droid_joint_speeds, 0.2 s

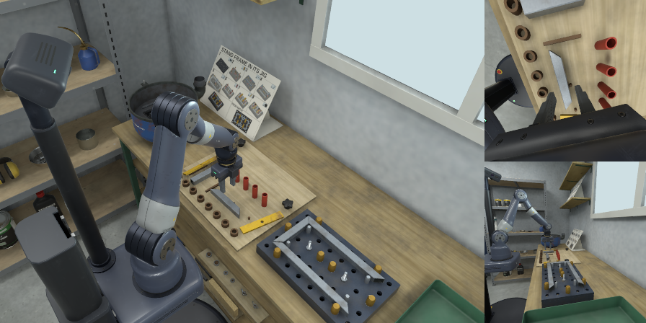R joints -21 33 99 -1 48 106, 435 145 109, 0 -1 -100, 100 9 0, 39. Torso joints 463. Base. Camera -157 -660 1169, 46 56 -68, 78 -63 1

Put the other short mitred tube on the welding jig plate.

[-0.20, 0.22, 0.04, 0.05, -0.27, 0.37, 0.64, 0.000, 0.000, 0.000, 0.00]
